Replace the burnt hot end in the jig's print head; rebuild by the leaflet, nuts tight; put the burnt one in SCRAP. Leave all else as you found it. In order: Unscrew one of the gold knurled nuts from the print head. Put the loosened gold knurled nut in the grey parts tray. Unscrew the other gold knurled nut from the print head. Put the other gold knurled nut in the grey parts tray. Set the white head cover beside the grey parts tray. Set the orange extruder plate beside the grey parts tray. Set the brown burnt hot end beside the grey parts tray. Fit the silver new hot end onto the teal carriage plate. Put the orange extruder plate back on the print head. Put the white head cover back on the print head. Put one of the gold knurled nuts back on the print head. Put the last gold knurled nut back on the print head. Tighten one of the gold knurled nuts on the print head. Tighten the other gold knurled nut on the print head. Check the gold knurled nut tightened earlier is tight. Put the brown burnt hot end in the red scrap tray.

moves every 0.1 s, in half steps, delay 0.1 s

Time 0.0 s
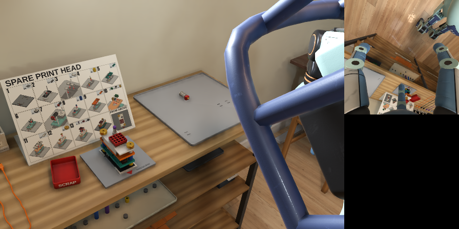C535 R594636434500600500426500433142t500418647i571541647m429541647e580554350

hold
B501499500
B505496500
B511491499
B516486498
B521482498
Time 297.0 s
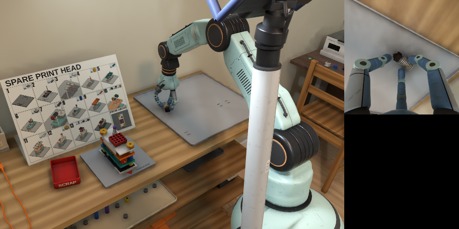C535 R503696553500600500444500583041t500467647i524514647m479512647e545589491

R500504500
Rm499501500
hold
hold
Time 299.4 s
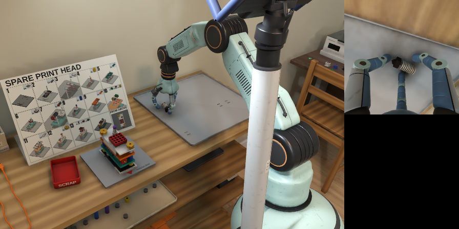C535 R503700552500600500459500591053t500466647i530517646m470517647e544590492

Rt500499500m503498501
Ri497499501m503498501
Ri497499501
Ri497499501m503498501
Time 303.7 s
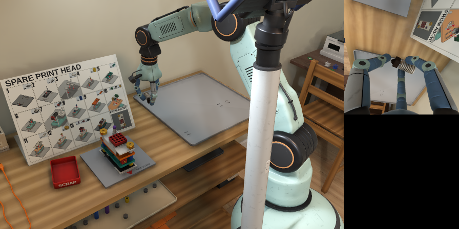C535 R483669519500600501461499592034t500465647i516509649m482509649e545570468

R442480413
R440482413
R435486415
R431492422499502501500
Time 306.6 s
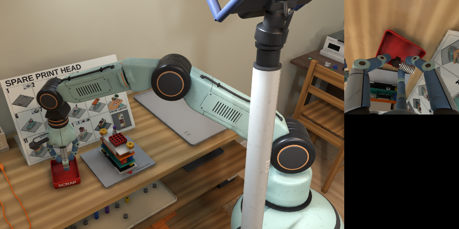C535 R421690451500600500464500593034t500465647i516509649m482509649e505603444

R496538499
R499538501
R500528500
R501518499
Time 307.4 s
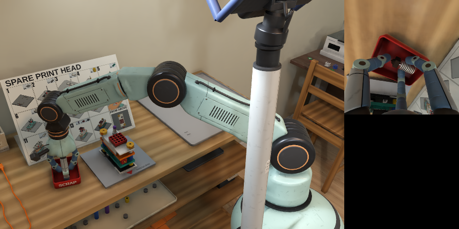C535 R421700451500600500463500593034t500465647i516509649m482509649e502609444

Ri502501500m498503499
Ri503502500
Rm498504500
Ri504502500m498503499
Ri504501500m497501499
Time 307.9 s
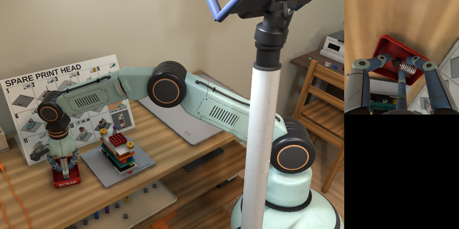C535 R421700451500600500463500593035t500465647i517510648m482512648e502608444

Ri504500501m496499499
hold
hold
hold
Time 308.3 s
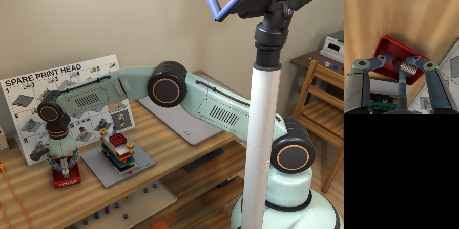C535 R421700451500600500463500593036t500465647i518511648m482512646e502608444

hold
R500492500
R500478500
R501462499i499499500m499500501
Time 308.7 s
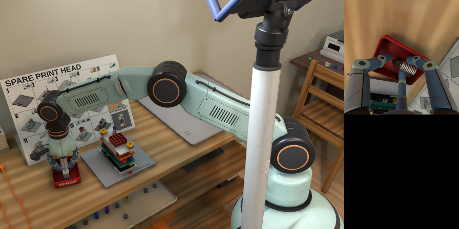C535 R421699451500600500463500593037t500464647i519510649m481512646e503608444

R504448496i498500499m501500500
R511432486i500501499
R520420475i502502500
R526414466i502502499
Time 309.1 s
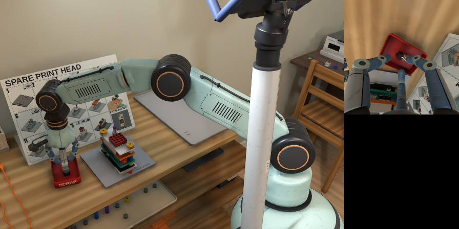C535 R422688449500600500463500593037t500464647i519510648m480512647e505602443

R527412462
R526422466
R523434472i499500499
R517454480
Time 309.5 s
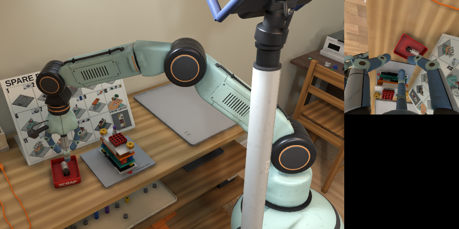C535 R427670442499600500463500593039t500464647i520512647m480512647e513589439

R509472489
R503488494
hold
hold
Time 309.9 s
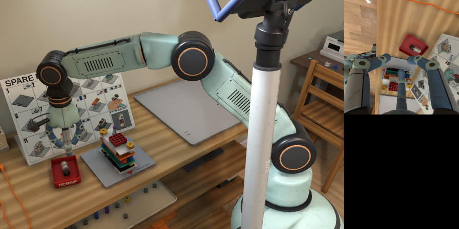C535 R430662439500600500463500593038t500464647i520512647m480512647e516585438

hold
hold
Rt500494500i516509500m485509500
Rt500485500i524514500m477514500
hold
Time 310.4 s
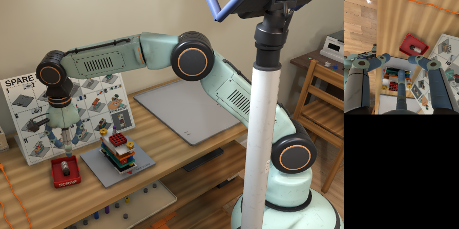C535 R430662439500600500463500593050t500461647i526515647m474515647e516585438

hold
hold
hold
Ri501500500m499500500
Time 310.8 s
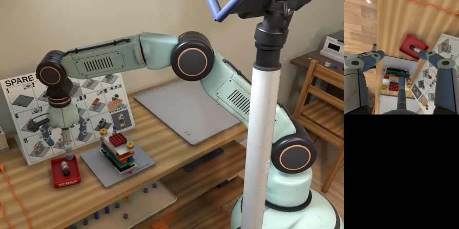C535 R430662439500600500463500593084t500450647i543525647m457525647e516585438

Rm499500500
hold
hold
hold
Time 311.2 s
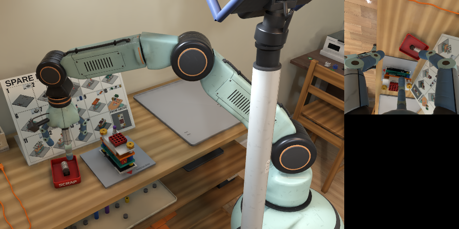C535 R430662439500600500463500593084t500450647i543525647m457525647e516585438

hold
hold
hold
hold
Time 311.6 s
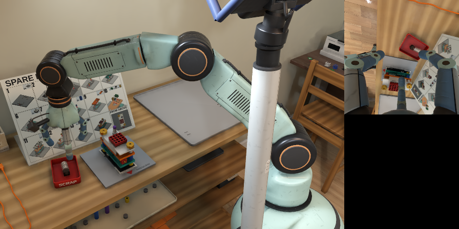C535 R430662439500600500463500593084t500450647i543525647m457525647e516585438

done
